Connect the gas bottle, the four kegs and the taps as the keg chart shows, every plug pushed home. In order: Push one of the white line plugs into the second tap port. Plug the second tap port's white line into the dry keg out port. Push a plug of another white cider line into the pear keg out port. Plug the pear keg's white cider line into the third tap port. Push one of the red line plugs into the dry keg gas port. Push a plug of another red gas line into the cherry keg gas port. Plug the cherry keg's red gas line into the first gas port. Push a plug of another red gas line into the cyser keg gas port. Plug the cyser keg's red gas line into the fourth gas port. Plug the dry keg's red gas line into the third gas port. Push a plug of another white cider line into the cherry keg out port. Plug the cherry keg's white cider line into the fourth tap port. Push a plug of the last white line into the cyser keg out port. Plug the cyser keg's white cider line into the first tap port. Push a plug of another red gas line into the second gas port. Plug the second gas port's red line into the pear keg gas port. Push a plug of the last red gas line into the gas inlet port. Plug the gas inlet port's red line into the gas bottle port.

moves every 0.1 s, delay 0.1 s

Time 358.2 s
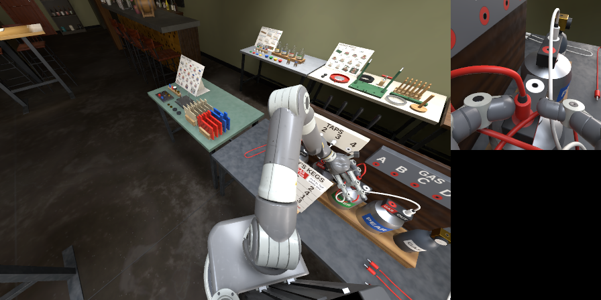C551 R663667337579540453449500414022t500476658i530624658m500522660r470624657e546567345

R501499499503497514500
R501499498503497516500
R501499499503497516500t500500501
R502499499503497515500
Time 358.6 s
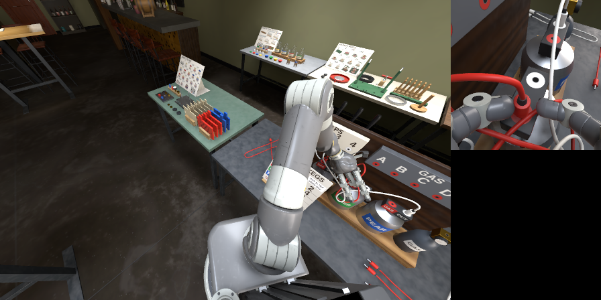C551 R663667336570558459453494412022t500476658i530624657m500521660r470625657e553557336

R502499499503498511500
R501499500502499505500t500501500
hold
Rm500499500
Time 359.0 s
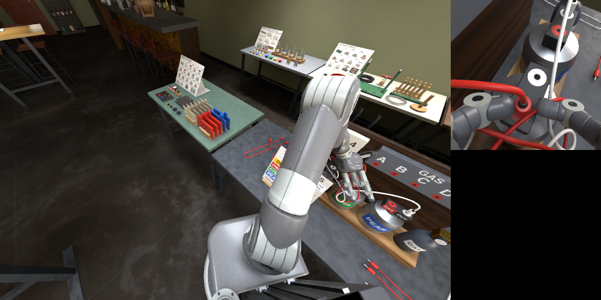C551 R664667337563568463456491410022t500476658i530624657m500521660r470625657e559550327

Rm500495500
hold
Rm500495500
Rm500495500
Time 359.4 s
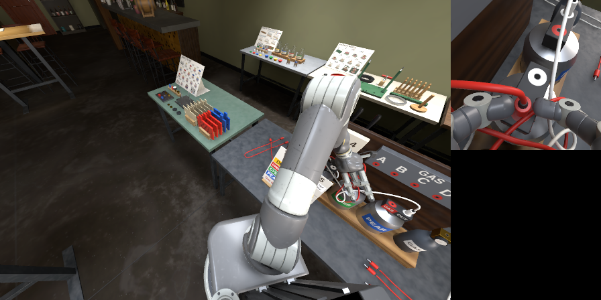C551 R664667336563568463456491410018t500476658i530624657m500517660r470625657e559550327

Rm500495500
Rm500495500
Rt500505498i500499501m500494497r500499501
Rt500511495i500496504m500486492r500494505
Rt500517492i500493506m500478486r500493506
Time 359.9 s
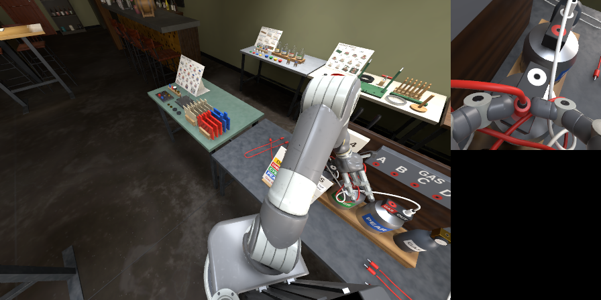C551 R664667336563568463456491410014t500477658i530624657m500513660r470624657e559550327

Rt500517491i500491507m500477485r500493506
R500499499i500491507r500492506
R500498499i500493505r500492506
R500495499r500492506
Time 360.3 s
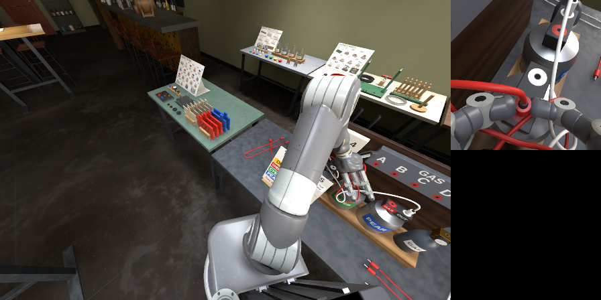C551 R664667336563568463456491410011t500479658i530612667m500513660r470617664e559550327

R499490499i500499501r500492505
R499486500r500492505
R500484500
R500484501t500516492r500494504
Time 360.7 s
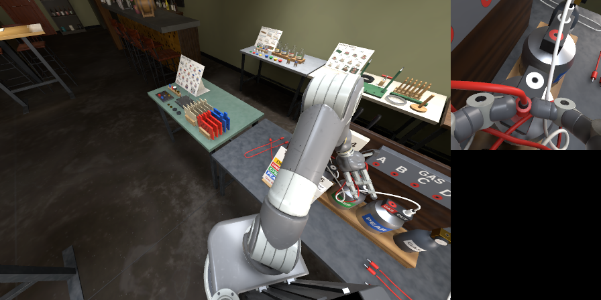C551 R664663336563568463456491410011t500479658i530607671m500513660r470606671e559548325

R500485500
R500489500
Rr500500499
hold
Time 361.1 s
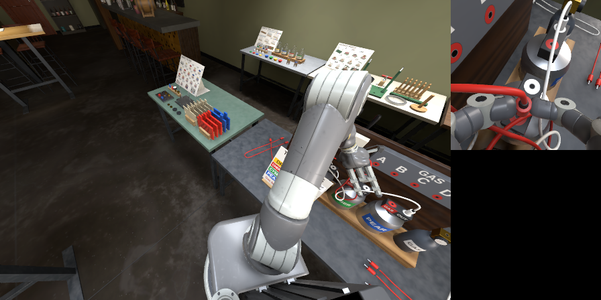C551 R664657336563568463456491410011t500479658i530608670m500513660r470601674e558545321

Rr500501499
Rr500496502
hold
hold
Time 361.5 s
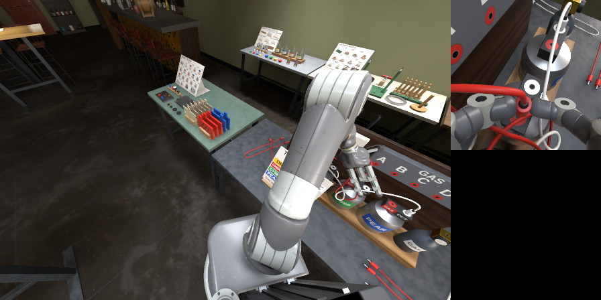C551 R664657336563568462456491410011t500479658i530608670m500513660r470601674e558545321

hold
hold
hold
Rr500498500
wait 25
